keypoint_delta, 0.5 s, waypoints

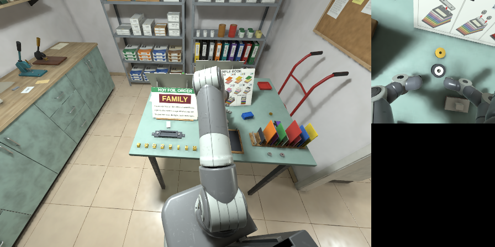R 223 820 798, 4 93 37, 97 -12 20, 38, tips 0 -32 158, 30 125 156, 0 29 160, -30 125 156. Base. Head -20 50. Camera 865, 0 77 64, 100 0 0

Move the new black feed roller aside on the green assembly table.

R514500521503499501494500501t500500500i500500500m500500500r500500500 B500500500 E500500
